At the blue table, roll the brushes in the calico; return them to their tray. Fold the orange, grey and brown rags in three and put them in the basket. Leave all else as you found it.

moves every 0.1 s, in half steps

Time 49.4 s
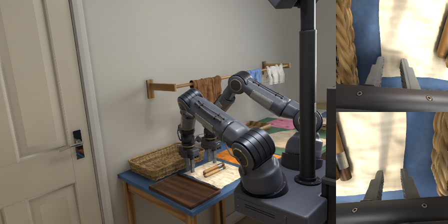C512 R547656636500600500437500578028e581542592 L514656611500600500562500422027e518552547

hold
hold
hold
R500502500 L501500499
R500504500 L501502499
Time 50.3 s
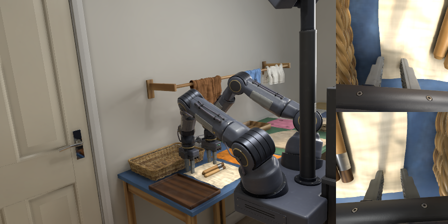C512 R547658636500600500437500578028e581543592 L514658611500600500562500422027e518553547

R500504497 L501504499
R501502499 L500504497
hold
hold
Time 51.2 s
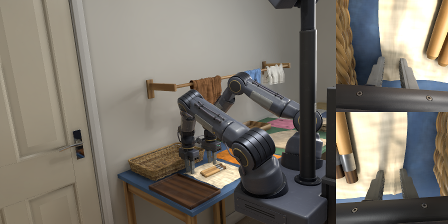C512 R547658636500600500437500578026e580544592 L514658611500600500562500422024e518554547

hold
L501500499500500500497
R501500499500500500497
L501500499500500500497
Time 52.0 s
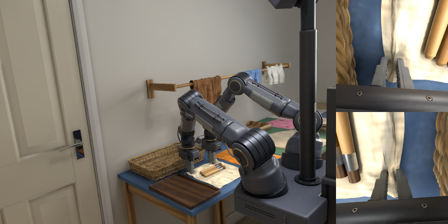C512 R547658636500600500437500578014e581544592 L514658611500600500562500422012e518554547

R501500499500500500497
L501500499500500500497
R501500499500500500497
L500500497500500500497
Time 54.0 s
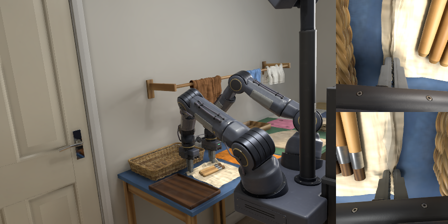C512 R547656636500600500437500578005e581542592 L515656610500600500562500422002e518552546

R510468490 L508468491501500501500
R512466487507500504500 L511466486506500506500
R515470481513500510500 L515470481513500510500
R516474477517500514500 L518474478517500514500
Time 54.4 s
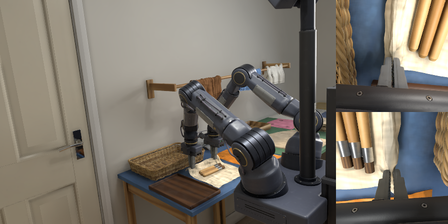C512 R550650633496600504438494578005e585534588 L517651608497600504562505422002e520544543

R518480476520500517500 L516480477520500517500
R519484477522500518500 L519484477522500518500
R521488476522500518500 L521488476522500518500
R519494477522500518500 L519494477522500518500
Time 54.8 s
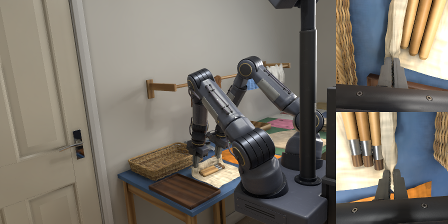C512 R554647628482596521440473575005e590525583 L521647603483596521560527425002e529532539

R518500476522500518500 L519500477522500518500
R517506480522500518500 L518508478522500518500
R515510481522500515500 L517512480520500519500
R514512486520500517500 L514514483519500518500
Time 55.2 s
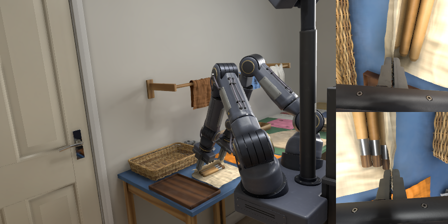C512 R557649624471589535444455570003e593523582 L525649599471589535555545430002e554527544

R510512487519500515497 L510512487517498514500
R510514490516500512500e495518523 L507512490516498512500
R505510491513500510500 L504506493514500511500e629570513
R504506496507500507504 L501500496e578548505
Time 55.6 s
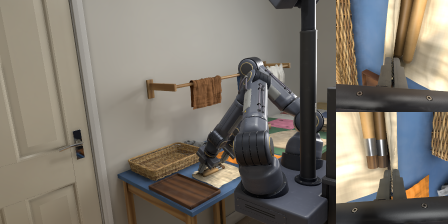C512 R559651622464582544449443564002e592526585 L526651597464582544551557435002e587539549

L500498497503500503500e528520502
R500498497500500500500 Le501504501
L499500499
hold
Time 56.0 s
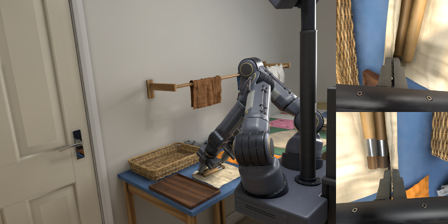C512 R559651622463582544449443564002e592526586 L526651597464582544551557436002e591542549

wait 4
L498500496
hold
hold
hold
R501500499500500500512 L500498497500500500512
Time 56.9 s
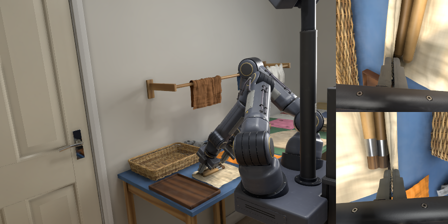C512 R559651622463582544449443564002e592526586 L526651597464582544551557436002e591542549

hold
hold
hold
hold
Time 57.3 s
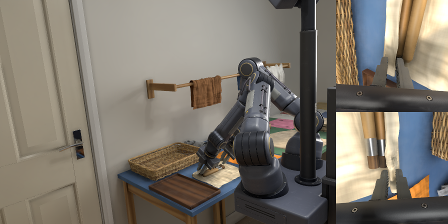C512 R559651622463582544449443564014e592527586 L526651597464582544551557436014e590542549

hold
hold
hold
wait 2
R499498499
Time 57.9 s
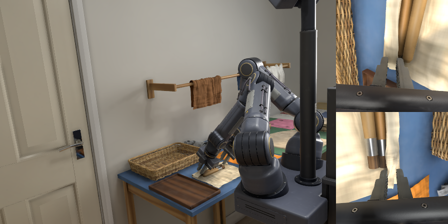C512 R559651622463582544449443564014e592527586 L526651597464582544551557436014e590542549

hold
hold
hold
R505496491497500497500 L505498491497500497500
R511492483493500493500 L511496486493500493500
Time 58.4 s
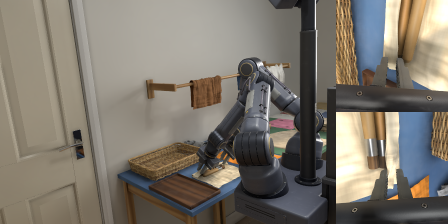C512 R559651622463582544449443564014e592526585 L526651597464582544551557435014e589541549

R512490481490500490500 L514494480487500490500
R512492484487500488500 L512492481486500489500
R511492486483500486500 L511492486484500488500
R510490484481500485500 L510492487484500485500
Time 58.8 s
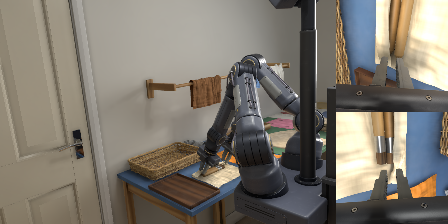C512 R562650619471589535444455570014e594522582 L529651593471589534556545430014e567528545

R510492487481500485500 L507488490483500483500
R510492487481500485500 L507488487481500485500
R507494490483500486500 L507490490483500486500
R507494493488500489500 L511496491487500488500
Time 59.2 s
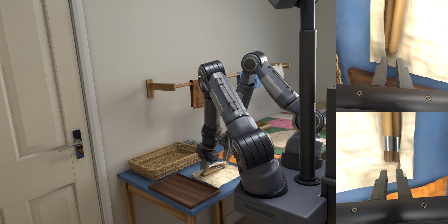C512 R563648616481595523440470574014e594520579 L530648591480595523560530426014e538525537

R504496496493500493500
L503500497497500497500
hold
hold
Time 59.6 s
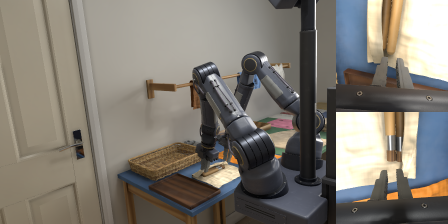C512 R563648616484597520439474575014e594520578 L531648591483597520561526425014e534526536

hold
hold
L503498497
L504498498
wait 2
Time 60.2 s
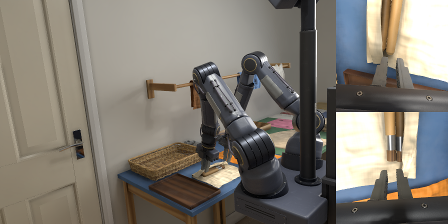C512 R564648616484597520439474575014e594520578 L531648591484597520561526425014e534526536

hold
R502498507497500497512 L486500509500500500526
R502498516493500493500 L469500520
R502498524487500490500 L458500529
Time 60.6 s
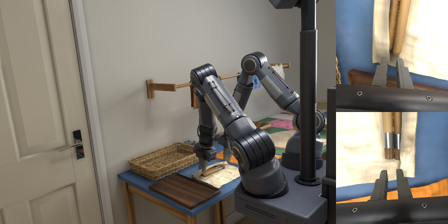C512 R564648618487598516439479576015e594521579 L527648594484597519561525425019e532528536

R502496527486500489500 L455500532
R503496525486500489500 L458500532
R503498525486500489500 L460500528
R503502523488500489500 L471504519
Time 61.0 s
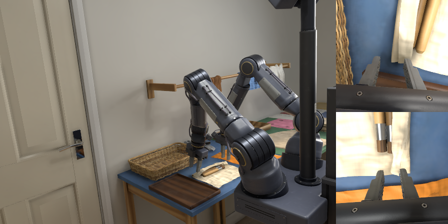C512 R564648624495600506437492578026e593524583 L518649600484597519561525425040e525532537

R505506518490500490500 L479508513
R505516513493500493500 L489518506
R503524511493500496500 L493522502
R503526506e482526516 L496522499
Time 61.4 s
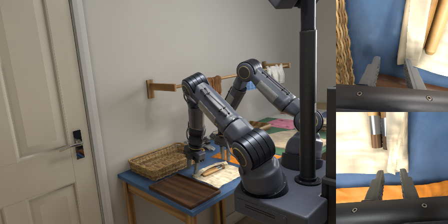C512 R565652627500600500437500578026e591529588 L516653601484597519561525425040e523536539

R501520501e485518507 L499516499
R500516497e489514503 L501512499
R500514497e493512507 L501510499
R501512499e493512507 L501508499
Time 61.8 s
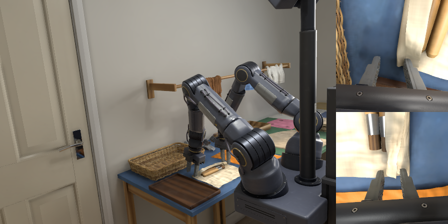C512 R565655627500600500437500578026e588532589 L515656601484597520561526425040e523538540

R501508499e494510506 L501504499
R501504499e496508504 L501502499
Re499504504
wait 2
R501498499500500500497
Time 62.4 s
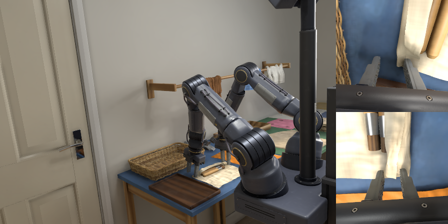C512 R565656627500600500437500578026e588532590 L515656601484597520561525425040e523538541

hold
R500500500500500500497
R500500500500500500497
hold
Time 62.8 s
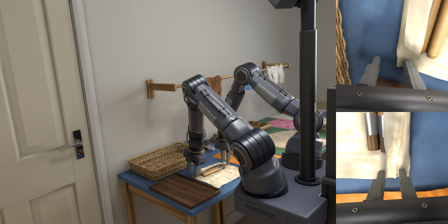C512 R565657627500600500437500578023e588533590 L516656601484597520561525425040e523538541

hold
R500498497500500500497
R500498497500500500497
R501498499500500500497
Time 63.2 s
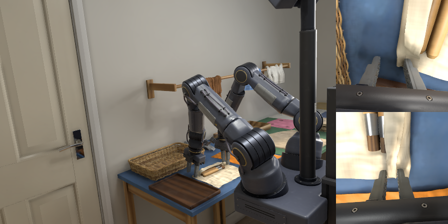C512 R564657627500600500437500578015e588533590 L516656601484597520561525425040e523538541

R501498499500500500497
R501498499500500500497
R501498499500500500497
R501498499500500500497
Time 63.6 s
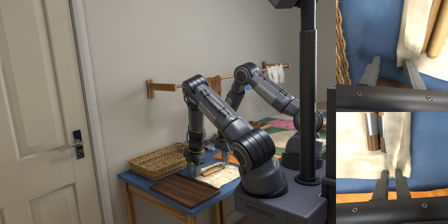C512 R565657627500600499437500578008e588533590 L516656601484597520561525425040e523538541

hold
R501498499501500499497
hold
R500500497500500500497
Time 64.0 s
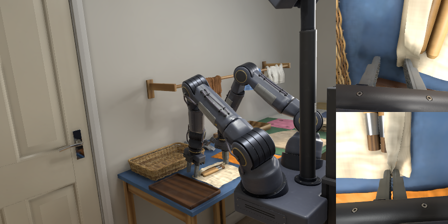C512 R565656627501600500437500578002e587533589 L516656601484597520561525425040e523538541

hold
hold
R501498499501500501506
hold
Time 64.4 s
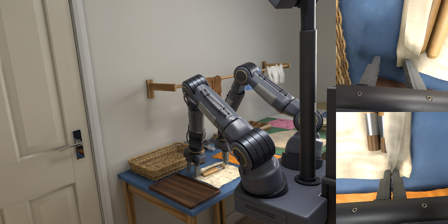C512 R565657627500600500437500578002e588533590 L516656601484597519561525425040e523538541

hold
hold
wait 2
R501496499503500503500
R503492497506500506500 L503502497
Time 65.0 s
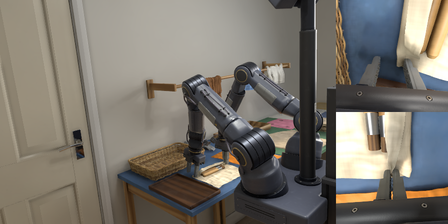C512 R565656627499600501437498578003e588532590 L516656601484597519561525425040e523538541

R504490496510500507500 L506502494
R504492493511500508500 L505502491
R504494493513500510500 L507502490
R505496491513500512500 L507502487
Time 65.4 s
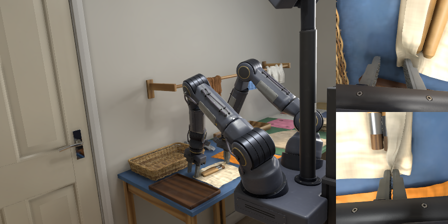C512 R566655626492599509438488577003e591529588 L517656600484597520561526425040e524537541

R507496490516500512500 L510502484
R508494491516500512500 L509502481
R507496490516500512500 L512502481
R507498493514500511500 L511502483
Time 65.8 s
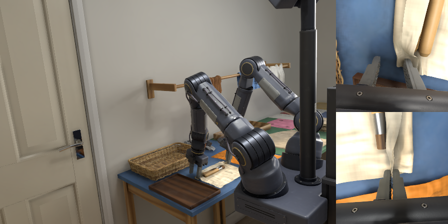C512 R567654624483597520439474575003e594526588 L519656597484597520561526425040e526536540

R508500491514500511500 L511502483
R505498491513500512500 L508502483
R505500491512500511500 L508502483
R507500493511500508500 L510502484
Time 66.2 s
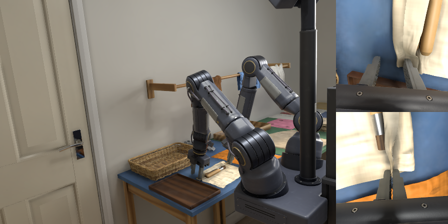C512 R568655623476593529442463572003e597525590 L521656594484597520561526425040e527534540

R507500493510500507500 L507502487
R504500493507500507500 L505502489
hold
hold
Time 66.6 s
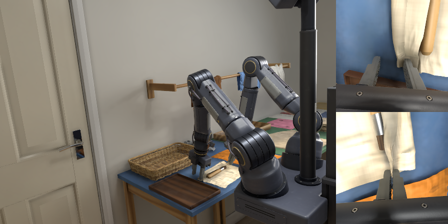C512 R569655622473591532443458571003e599525592 L522656593484597520561526425040e529533540

hold
R501498499 L496502502
L493502507
L489500512
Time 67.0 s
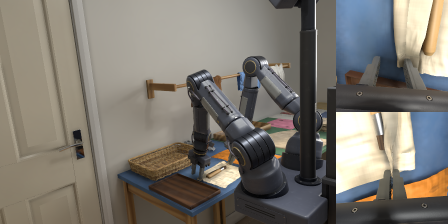C512 R569655622473591532443458571003e599525592 L521656594484597519561525425040e528534540

L486500514
L485500519
L486500517
L486500514
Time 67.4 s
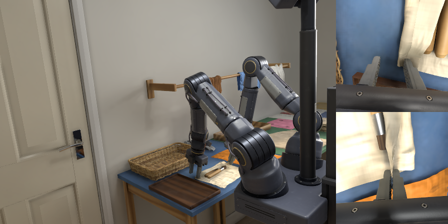C512 R569655622473591532443458571003e599525592 L518656598484597519561525425040e525536540

L489496512
L492484506499500499500
L494470497496500496500
L498464479493500493500
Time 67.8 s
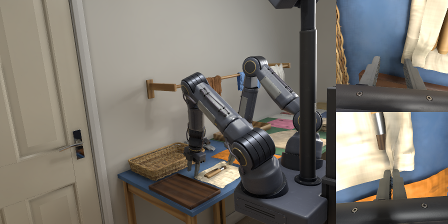C512 R569655622473591532443458571003e599525592 L516652598486597517561522424040e522536538

L505466457489500492500
L513468426487500490500
L515470403486500489500
L515478395487500488500
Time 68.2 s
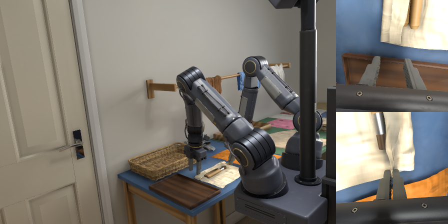C512 R569655622473591532443458571003e599525592 L519646582493599508562511423040e518529528

L516486396488500489500
L513494405490500493500
L511496411491500495500
L510498418
